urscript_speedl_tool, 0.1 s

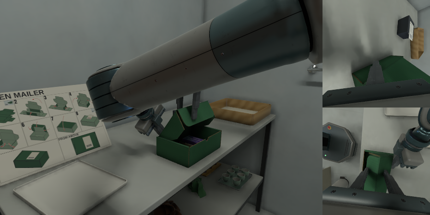R 99 225 817, -3 100 3, -74 -5 67, 57. L 23 347 885, 45 74 50, 50 -67 54, 0. Base. Camera 1161, 0 24 97, 100 -1 0

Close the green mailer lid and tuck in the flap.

speedl(in_tool([0.008, -0.055, 0.066, -0.47, -0.05, 0.00]), a=5) # right
rq_move(141) # right
speedl(in_tool([0.000, 0.000, 0.000, 0.00, 0.00, 0.00]), a=5) # left
rq_move(255) # left
set_base([0.000, 0.000, 0.00])
